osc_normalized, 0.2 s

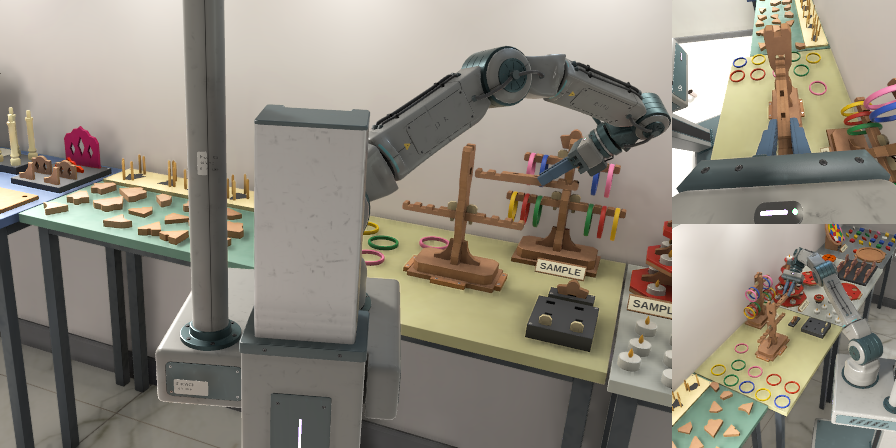R 458 -422 258, 24 71 -66, 94 -33 0, 17. Base. Camera -1018 -86 692, 93 6 -36, 8 -100 4

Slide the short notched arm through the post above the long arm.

[0.012, 0.046, -0.003, 0.000, 0.000, 0.000, 0.71, 0.000, 0.000, 0.000]
